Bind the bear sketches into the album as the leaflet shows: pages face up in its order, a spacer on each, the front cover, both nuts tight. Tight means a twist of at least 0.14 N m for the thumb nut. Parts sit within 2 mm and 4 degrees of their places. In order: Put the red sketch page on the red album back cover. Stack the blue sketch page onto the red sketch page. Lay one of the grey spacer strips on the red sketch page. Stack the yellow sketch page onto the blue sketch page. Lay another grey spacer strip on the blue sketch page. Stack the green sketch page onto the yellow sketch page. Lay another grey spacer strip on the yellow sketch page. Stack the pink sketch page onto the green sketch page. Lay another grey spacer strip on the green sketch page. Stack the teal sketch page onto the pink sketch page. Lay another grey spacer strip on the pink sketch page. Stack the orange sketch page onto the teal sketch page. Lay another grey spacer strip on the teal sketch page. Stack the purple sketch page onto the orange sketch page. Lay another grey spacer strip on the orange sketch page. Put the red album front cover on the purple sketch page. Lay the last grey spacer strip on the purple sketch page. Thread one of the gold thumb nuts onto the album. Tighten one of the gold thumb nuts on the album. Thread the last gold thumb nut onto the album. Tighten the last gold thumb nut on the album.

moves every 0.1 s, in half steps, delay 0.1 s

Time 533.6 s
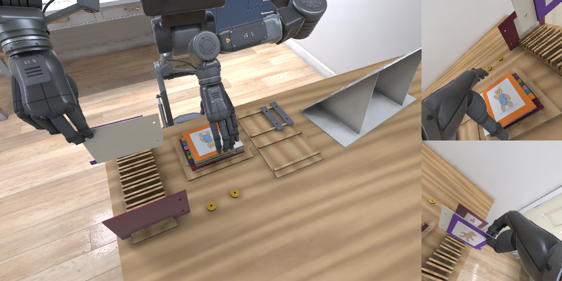C552 R438577319500600500539500408000t515540624i522555625m507554624r490543556l478542550e366536390 L496622357498600500464499593096t515525616i522382617m505380617r487394617l471386595e559568416

Lt501490506i501511506m501511507r503550452l507568466
Lt503495503r502519466l504537457
Lt500498500i500503501r501503487l501508473
Lt499499500l501500492
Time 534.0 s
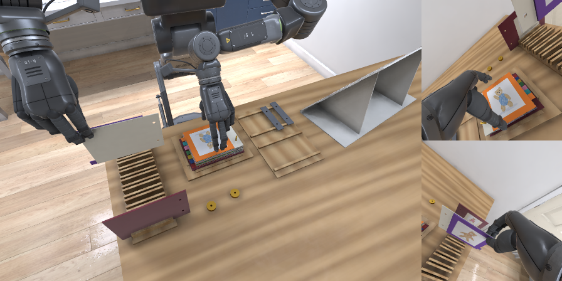C552 R438577319500600500539500408000t515540624i522555625m507554625r490543556l478542550e366536390 L496622357498600500464499593096t517513623i523394624m506393625r490460572l478462566e559568416

L502498503t498495502i500502501m500503500r500500495l501499495
R501498506507506500500 L510498508500506500500t499490502i500506500m500509500
R502498511516510499500 L517496513500514500500t500487501i500511500m500512500
R504496514522514498500 L527496516498522501500t500489500i500511500m500512500
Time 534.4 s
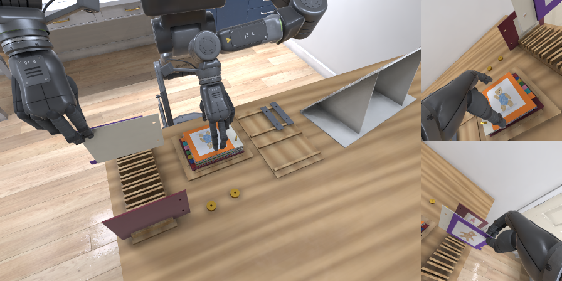C552 R438577320500600504537503407000t515540624i522555625m507554624r490543556l478542550e368535389 L497622358498600501467499595089t515505625i523402626m506400625r490460567l479461560e562567418

R505496516527518497500 L534496521498528501500t500490500i501511500m500512500e552486527
R504496518532522499500 L544498525500534500500t500489500i501512500m500512500e564480535
R504498521535522499500 L549496529500540500500t500488500i500511500m500512500e571480545
R501500521537524498500 L553496533498544501500t500489500i500511500m500512500e574478555
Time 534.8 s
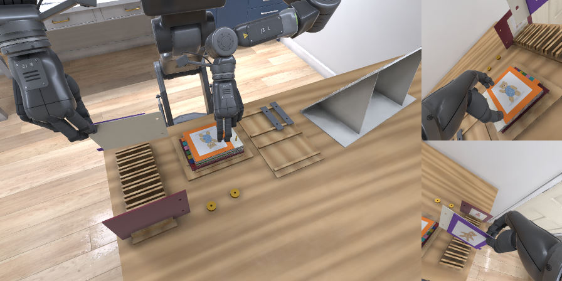C552 R439577323504597524524523406000t515540624i522555625m507554624r490543556l478542550e372534386 L505622362498600501489499599059t515490625i524417626m506416625r490460566l479461559e575564425

R503504520537524498500 L554496534498546501500t500490500i500512500m500512500
R502508522537524498500 L556498533498548501500t500491500i500506500m500505500
R502510522537524498500t502523490i499489495 L555496532498548501500t500497500i500505500m500505500
R502512522536524497500 L555496532500546500500t500496500
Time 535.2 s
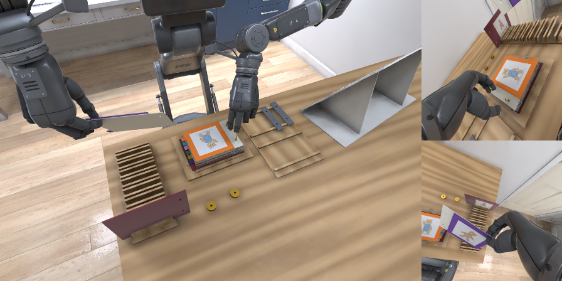C552 R439579328512587548508547412000t515540624i523555625m507554624r490543556l478542550e377534383 L516622368498600500523501597035t515478625i524429626m506428625r490460566l479461559e589559438

R502516522536524497500 L553498533500546500500t500497499i500504499
R499520522537524498500 L555498532498546501500t500498500i500501500
R499522522537524498500 L556498533498546501500i500499500
R500524523537524498500i498490496 L555496532499546498500
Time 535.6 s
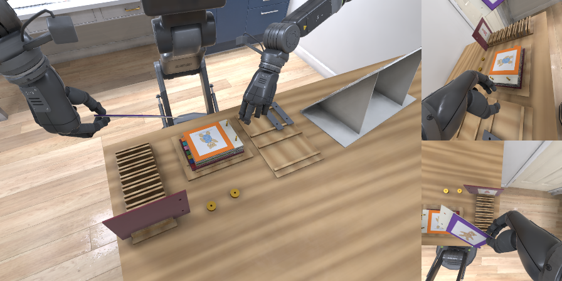C552 R440582333525571566495569428000t515540624i524554625m507554625r490543556l478542550e380537381 L528621375498600500554501584029t515475624i524432625m506431625r490460566l479461559e598552449

R501528525537524498500 L555496532499546498500
R500532523536524497500 L555496532498546501500
R498532523534522498500 L553498533498546501500
R499526522531520497500 L547504530498544501500
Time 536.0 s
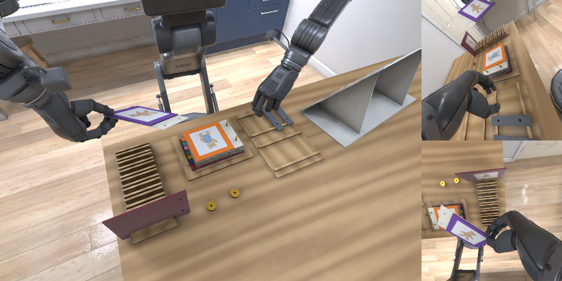C552 R441588338539551577486586451000t515540624i525554625m507554625r490543556l478542550e382542380 L540621381498600499579502562030t515476625i524431625m506431625r490460566l479461559e602550457

R500522519527518497500 L543510527500540500500
R500518514521514499500 L529524520500528500500e499512503
R499512510514508500500 L515532509500514500500
R500506507507504500500 L505524504500506500500
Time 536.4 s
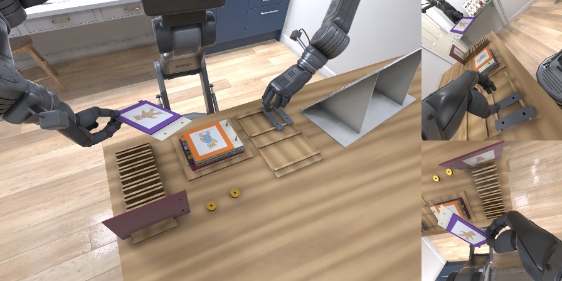C552 R441592342549536579482593469000t515540624i525554625m507554625r490543556l478542550e383546380 L547625385497600499591503541030t515476625i524431625m506431625r490460566l479461559e602553459

hold
hold
hold
hold
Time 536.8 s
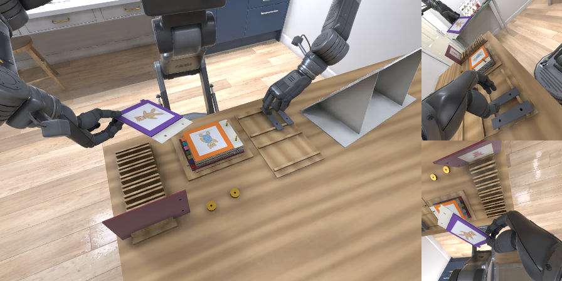C552 R441593342550535580481594471000t515540624i525554625m507554625r490543556l478542550e382546380 L548627385497600499592503539030t515476625i524431625m506431625r490460566l479461559e602554459

hold
R498498501
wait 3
R499498503 L498514501
L497528502
Rt503523490m498489494 L497534502
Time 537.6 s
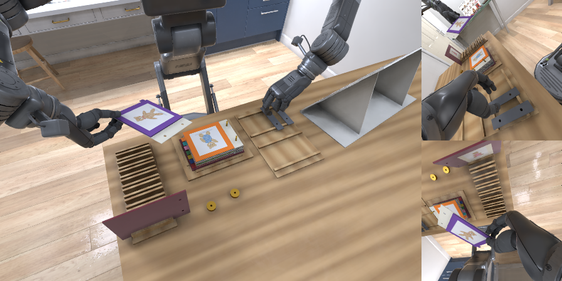C552 R441593342550535580481594471000t515540624i525554625m507554625r490543556l478542550e382546380 L548629385497600499592503539030t515476625i524431625m506431625r490460566l479461559e601555459

L498530501
L498524501
Rm501490495 L499520503
L498510501
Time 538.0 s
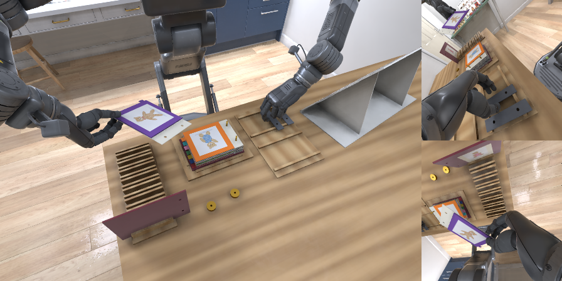C552 R441593342550535580481594471000t515540624i525554625m504554624r490543556l478542550e382546380 L547635385497600499592503540030t515476625i524431625m506431625r490460566l479461559e600558458

L498504501
hold
L501502502
Ri496490496m498489494
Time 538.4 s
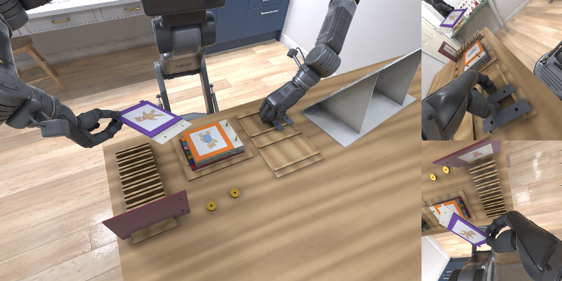C552 R441593342550535580481594471000t516540624i525554625m507554624r490543556l478542550e382546380 L547637385497600499592503540030t515476625i524431625m506431625r490460566l479461559e600559457

hold
hold
Ri498488495m499491495 Lt499494500i500505500m500505500
hold
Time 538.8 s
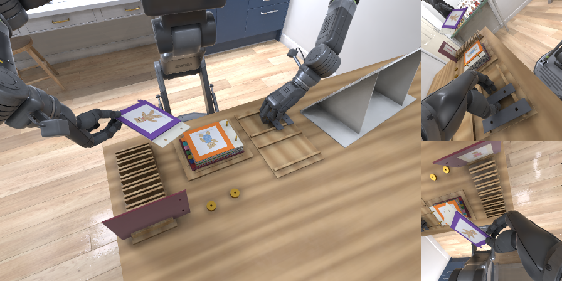C552 R441593342550535580481594471000t516540624i524555625m506553624r490543556l478542550e382546380 L547637385498600499592503540029t516475625i524431625m506431625r490460566l479461559e600559457

Lt499493500i500505500m500505500
Lt500496499i500501500m500501500
Lt500491497i499503499m500503498r500499498l500500499
Lt501486496i499505498m500505498r500500497l500500497
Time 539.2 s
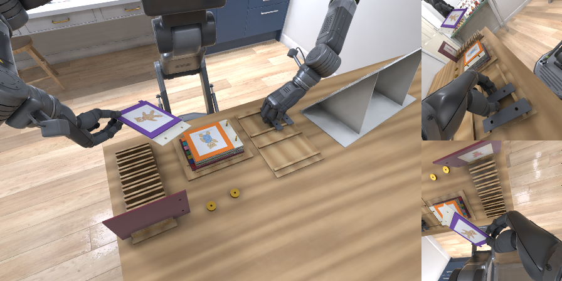C552 R441593342550535580481594471000t516540624i525554625m505553624r490543556l478542550e382546380 L547637385498600499592502540022t515472625i524435626m506435626r490460566l479461559e600559457

Li499506498m500506498r500500497
Lr500500497l501499497
Lr500500497
Rt501523490m500492496 Lr500500497l501499498
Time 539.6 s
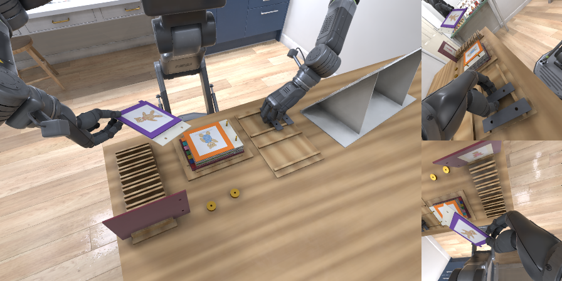C552 R441593342550535580481594471000t516540624i525554625m505553624r490543556l478542550e382546380 L547637385498600499592503540020t515470624i524436625m506436625r490460562l479460556e600559457

Lr500500497l500500498
Ll501501500
Ll501501500
hold
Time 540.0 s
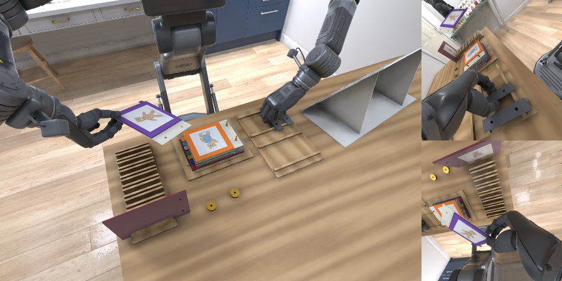C552 R441593342550535580481594471000t516540624i525554625m506554624r490543556l478542550e382546380 L547637385498600499592503540020t515470624i524436625m506436625r490460559l480462555e600559457

Ll501501501
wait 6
L499474503
L498450501e508472505
L490430495
L478428488
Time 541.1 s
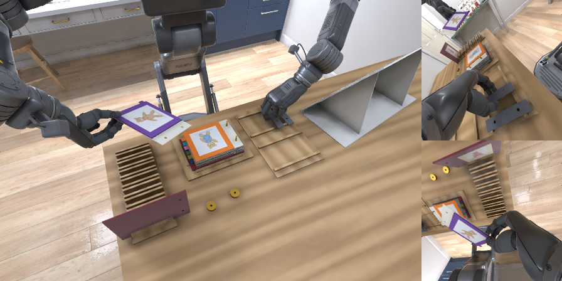C552 R441593342550535580481594471000t516540624i525554625m506554624r490543556l478542550e382546380 L547630385498600499592503540020t515470624i524436625m506436625r490460559l480462555e601554458

L458450474
L437476459
L425492452e467498429
L425498452
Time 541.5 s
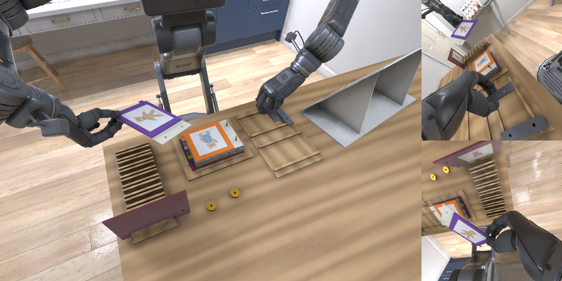C552 R441593342550535580481594471000t516540624i525554625m506554624r490543556l478542550e382546380 L537622378497600499592503539020t515470624i524436625m506436625r490460559l480462555e597552448

L429498455499500498500
L432498460
L446498466
L462500477
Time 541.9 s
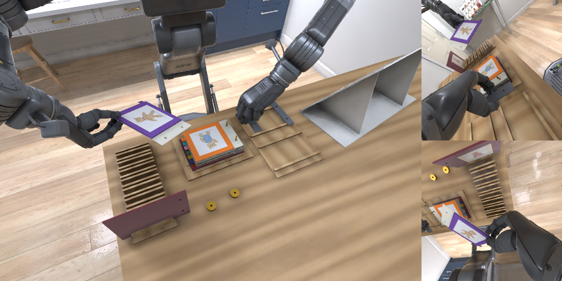C552 R441593342550535580482594471000t516540624i525554625m506554624r490543556l478542550e382546380 L522622369498600500592502539020t515470624i524436625m506436625r490460559l480462555e589553435

L479500489
Rt501523490i496488495 L494498499e493498493
Le499494498
hold
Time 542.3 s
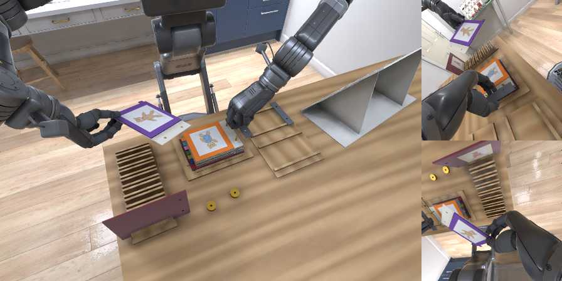C552 R441593342550534580482594471000t515540624i525554625m505554624r490543556l478542550e382546380 L518622366498600499592502539020t515470624i524436625m506436625r490460559l480462555e587553433

hold
L488500496498500501500
L476504492
L469508491498500501500
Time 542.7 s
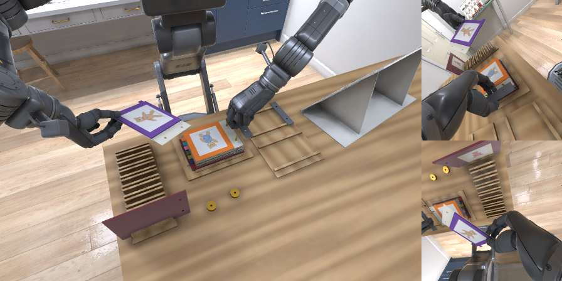C552 R441593342550535580481594471000t515540624i524554625m505554624r490543556l478542550e382546380 L516622365498600499592503539020t515470624i524436625m506436625r490460559l480462555e585554432

L471506492
L482506494498500501500
L496506500
Rt501523490i497487494m500492497 L502506503
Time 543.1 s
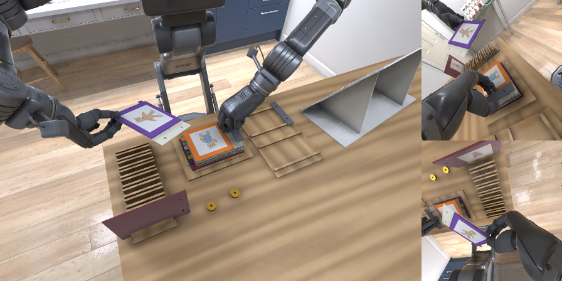C552 R441593342550534580482594471000t515540624i524554625m505554624r490543556l478542550e382546380 L511624363497600498592503539020t515470624i524436625m506436625r490460559l480462555e583555429

L502504503
hold
L501500502
hold
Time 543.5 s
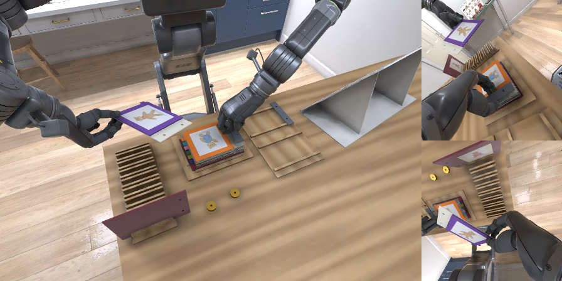C552 R441593342550535580482594471000t515540624i525553625m506554625r490543556l478542550e382546380 L511625364497600498592503539020t515470624i524436625m506436625r490460559l480462555e583556429

hold
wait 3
L501502502
Ri496489495m499490495 L501506502
L499506503
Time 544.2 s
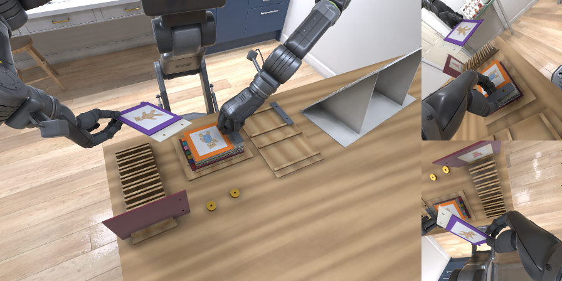C552 R441593342550534580482594471000t515540624i525553625m506554625r490543556l478542550e382546380 L511626363497600498592503539020t515470624i524436625m506436625r490460559l480462555e582556429

L499504503
hold
L501498502
hold
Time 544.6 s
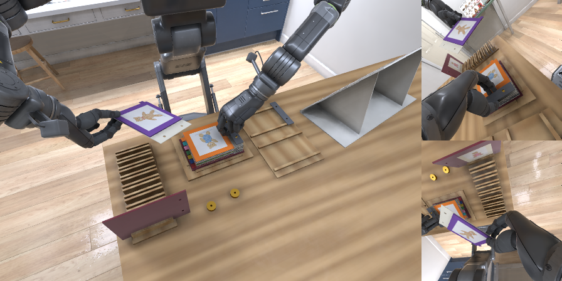C552 R441593342550535580482594471000t515540624i524554625m505554625r490543556l478542550e382546380 L511627363497600498592503539020t515470624i524436625m506436625r490460559l480462555e582557429

L504500502
L502500503
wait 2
L498498504
L498498501
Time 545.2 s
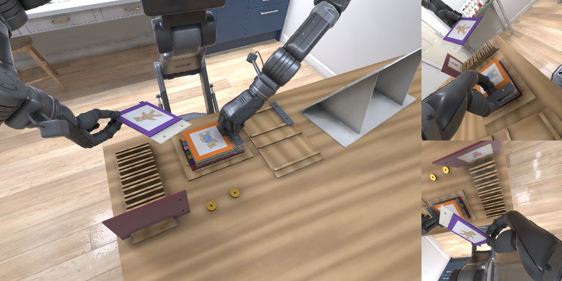C552 R441593342550534580482594471000t515540624i524554625m505554625r490543556l478542550e382546380 L511627363497600498592503539020t515470624i524436625m506436625r490460559l480462555e582557429

hold
L501498502
L502498503
hold
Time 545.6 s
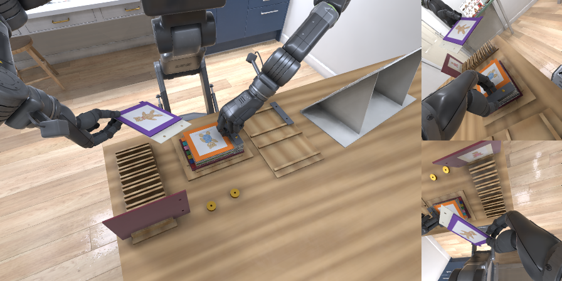C552 R441593342550534580482594471000t515540624i524554625m505554625r490543556l478542550e382546380 L511627363497600498592503539020t515470624i524436625m506436625r490460559l480462555e582557429

hold
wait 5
L501500502498500501500t501494498i500503499m500503499l500501500
Lt499500500i500501500m500501500l500500501
L502498503t500501500i500499500m500499500l500499500
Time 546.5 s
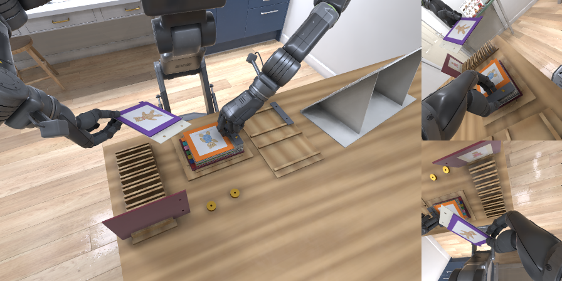C552 R441593342550534580482594471000t515540624i524554625m505554625r490543556l478542550e382546380 L511628363497600497592504539021t515471624i524436625m506435625r490460559l479462555e582557430

Lt500501500i500498500m500498500l500499500
Lt500501500i500497500m500497500
L499492503t500502500i500497500m500497500
L499468503500498500500t500508500i500491500m500492500r500500502l500500502e507474500
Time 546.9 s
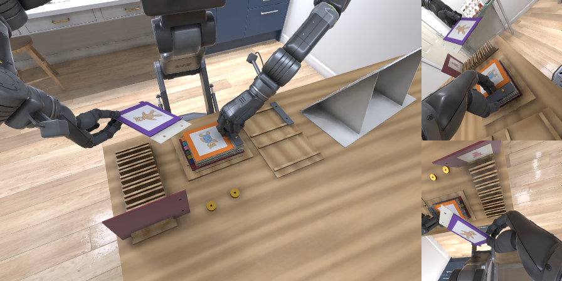C552 R441593342550534580482594471000t515540624i524554625m505554625r490543556l478542550e382546380 L511627364497600497592504539026t515473625i524433625m506432625r490460559l479461555e583557430

R505498504e502496499 L499438503498492504500t500510500i500491500m500491500e515456505
R524498511e507496496 L492408505492478510500r500500502e526444519
R547500518e515498493 L485390510488462515500r500500502l501500502
R565504525 L479386511487456520500r500500502e527438528
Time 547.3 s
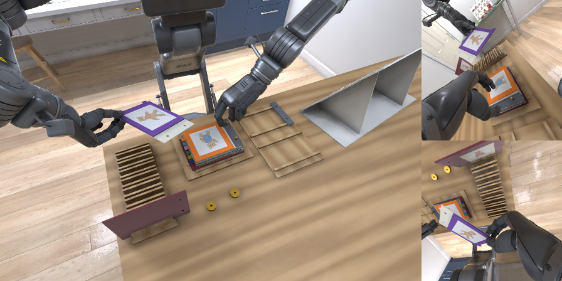C552 R446593344550534580482594471000t515540624i524554625m505554625r490543556l478542550e383545379 L509610364492599491584512553044t515483625i524424625m506424625r490460562l479461557e588545433

R575504529 L473394510488456522500r500500502l500500502e521482527
R580504530 L453418496488456519500r500500502e503530505
R582504529 L430444482487456517500r500500502l500500501e477554474
R569504523 L426468476489464516500r500500502l500500501e460552459
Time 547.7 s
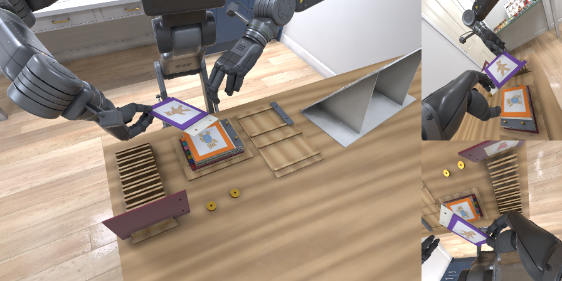C552 R462595349549535580481594471000t515540624i524554625m505554625r490543556l478542550e389546377 L499592363483596478561528574045t515483625i524424625m506423625r490460564l479461559e588547434

R551504518 L437484478491474513500
R529500513 L462494488494486506500
L485498498
hold
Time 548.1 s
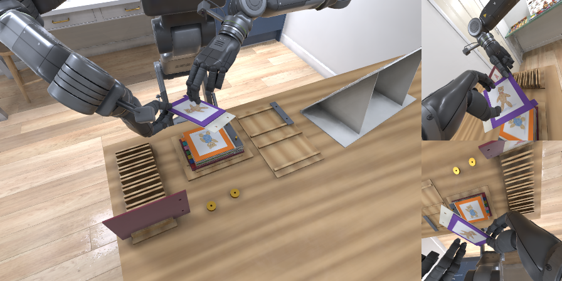C552 R469596352549534580481594471000t515540624i524554625m505554625r490543556l478542550e393547376 L490590359481594472550534580045t515483625i524424625m506423625r490460566l478461560e582553428

hold
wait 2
Lt500501500i500498500
Lt500511501i500486499m500493500r500500503
Lt499528498i499468494m500476497r498494524l501502509
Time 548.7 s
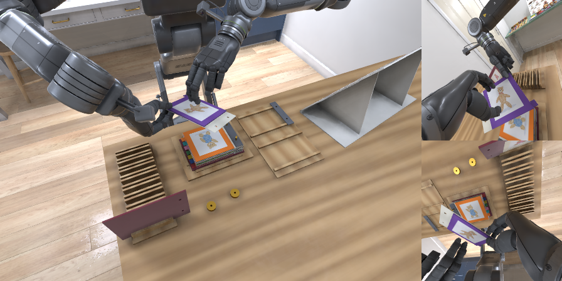C552 R469595352550534580482594471000t515540624i524554625m505554625r490543556l478542550e393547376 L490590359481594472550534580046t515484625i524422625m506423625r490460566l478461560e582553428

Lt499541489i498460488m499459490r496465546l497485537
Lt500539483i497465485m498462487r497423537l493445542
Lt500525484i498478487m498472486r499419511l488419515
Lt501512490i499490493r500448491l493435488
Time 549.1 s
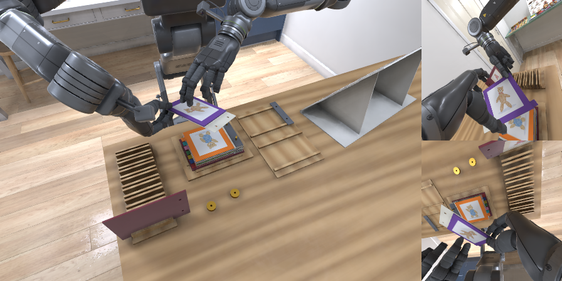C552 R469595352550534580482594471000t515540624i524554625m505554625r490543556l478542550e393547376 L490590359481594472550534580096t514528614i521376612m505379615r487404616l473426606e582553428

Ll499471483
Lr500494496l502492491
L500504500t500495505i500504504m500505504r500504504l503504504
L497520492t500489509i500510508m500511509r500511509l502503503
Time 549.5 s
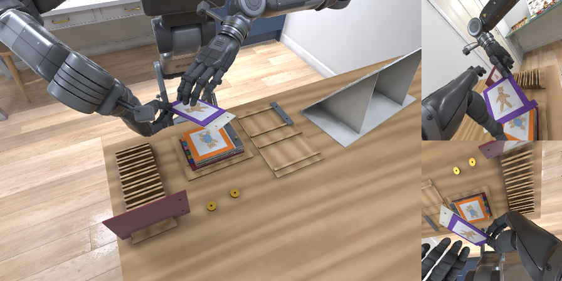C552 R469595352550534580482594471000t515540624i524554625m505554625r490543556l478542550e393547376 L490590359481594472550534580096t515536606i521371607m504370609r487370605l470379588e582553428

L494536487499500503500t500493507i500501501m499500500r500505505l501501501
L493538485t500496502i500502501m500500499r500504503l501501501
L494536487t500501499i500504503m500504503r500503502l500502502
L493530493t500499500i500505504m500504504
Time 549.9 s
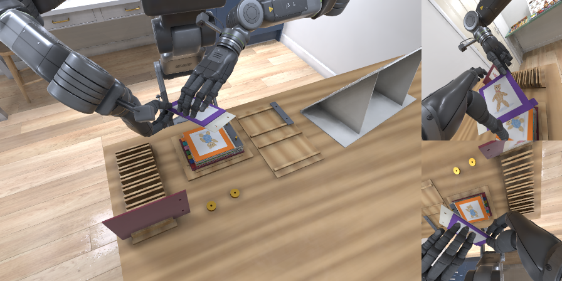C552 R469595352550534580481594471000t515540624i524554625m505554625r490543556l478542550e393547376 L489597356480594472550535580096t515528614i521376612m504375612r487379612l472383593e580559427

L495524496i500504504m500504504l500501501
Lt500498501i500503502m500503502
Lt500497502
Lt500498501i500503501
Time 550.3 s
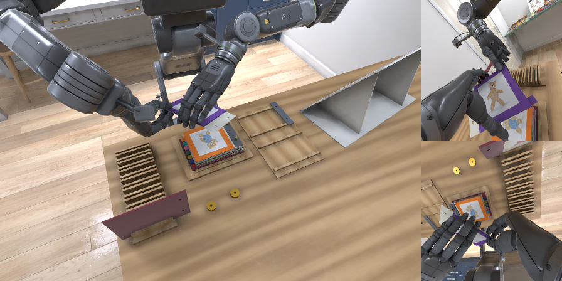C552 R469595352550534580482594471000t515540624i524554625m505554625r490543556l478542550e393547376 L488602355480594472550535580096t515525615i521382617m504381618r487381614l472385594e578561427

Lt500501500i501500500
L501498502t500499500i500501500
Lt500499500i500499500m500501501l500501501
Lt500494504i500505504m500506505r500506504l500505504
Lt500492505m500505503r500505504
Lt500496502i500502500m500501500r500505504l500504503
Lt500502499i500502501m500504502r500502501l500502502
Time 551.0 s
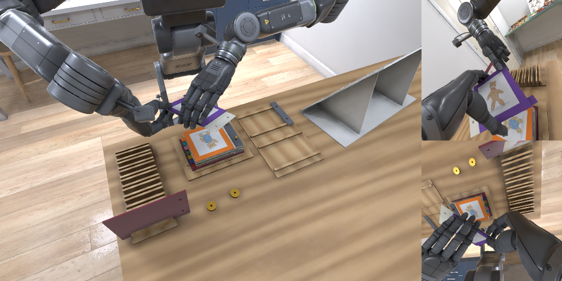C552 R469595352550534580481594471000t515540624i524554625m505554625r490543556l478542550e393547376 L488602355480594471549535580096t515519619i521386620m504386621r487386618l472389598e579561427

Li500503501m500501500r500506503l500505504
Lt500498501i500505503m500502501r500503502l500503502
Lt500492503i500507503m500502501r500504502l500504502
Lt500491503
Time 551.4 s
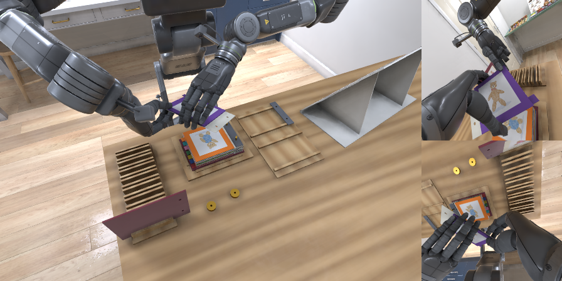C552 R469595352550534580481594471000t515540624i524554625m505554625r490543556l478542550e393547376 L488602355480594471549535580096t515520619i521389621m504388622r487390620l472394601e578561427

Li500508503m500504501r500504501l500502502
Lt500492502i500509503m500503501r500502501
Lt500493502
Lr500503501
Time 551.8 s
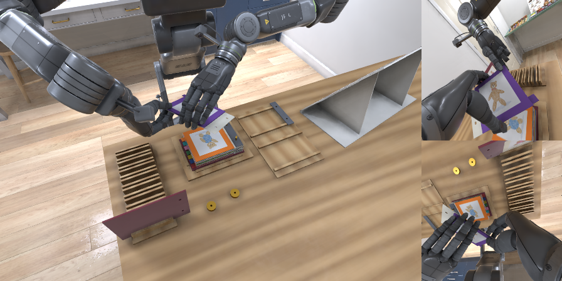C552 R469595352550534580481594471000t515540624i524554625m505554624r490543556l478542550e393547376 L488602355480594471550535579096t515516620i521389621m504391623r487391621l472396602e579561427

Lt500494501r500505501
hold
hold
Lt499494501r500502501
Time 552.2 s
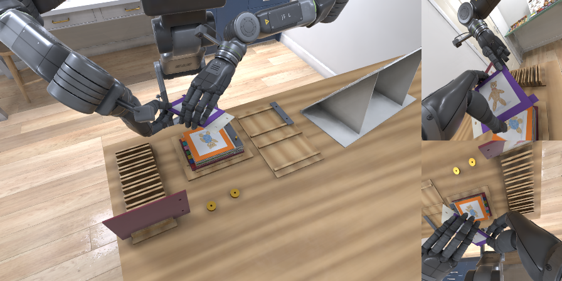C552 R469595352550534580481594471000t515540624i524554625m505554624r490543556l478542550e393547376 L488602355480594471550535579096t516516620i521389621m504392623r487391621l472397603e579561427

Lm500495499
Lt499496501i500506502
Lm500494498r500503501
Lt500496501m500494498
Lm500496499
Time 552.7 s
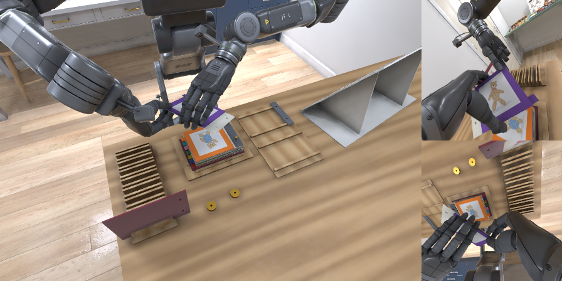C552 R469595352550534580481594471000t515540624i524554625m505554624r490543556l478542550e393547376 L488602355480594471550535579096t515516620i521389621m504384621r487391621l472397603e579561427

hold
Li500505502m500499500
hold
Rt501522490i497488495m500490495
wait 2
Rt500514495i499492497m500494497
Rt500502499i500499499m500499499
Rt500499500i500501500m500501500
R499496498t500499500i500502500m499502500
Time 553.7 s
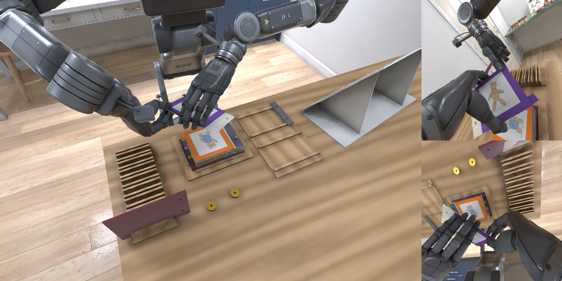C552 R469595352550534580482594471002t515538624i523555625m506554624r490543556l478542550e393547376 L488602355480594471550535579096t515516620i521388621m504382621r487391621l472397603e579561427

R486488478497500499500t500499500i500502500m499502500
R474480455493496500500t500498500i500502500m500502500 L502498503
R471480435479486501500t500498500 L504502502502494499500
R476484428464476503500t500498500m501502500r500497503l500499501 L505510504506486499500
